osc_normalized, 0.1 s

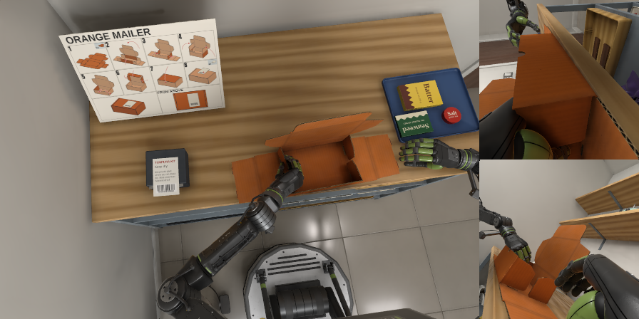R 480 -295 57, 18 78 -59, 19 56 81, 54, tips 15 13 124, 21 81 125, 4 81 125, -12 82 122, -27 84 109. L 519 76 33, 83 -2 -56, -3 100 -8, 0, tips 15 -40 123, 21 -52 126, 4 -52 125, -12 -51 122, -27 -49 108. Base. Camera 309 257 1026, 24 -4 -97, -13 -99 1

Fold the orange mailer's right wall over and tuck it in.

[0.021, 0.000, -0.001, 0.000, 0.000, 0.009, -0.12, 0.000, 0.000, 0.000, 0.000, 0.000, 0.000, 0.000, 0.000, 0.000, 0.000, 0.000, 0.000, 0.000, 0.000, 0.000, -0.002, 0.006, 0.000, -0.055, 0.001, -0.002, 1.00, 0.000, 0.000, 0.000, 0.000, 0.000, 0.000, 0.000, 0.000, 0.000, 0.000, 0.002, -0.006, 0.000, 0.000, 0.000, 0.000, 0.000, 0.000]
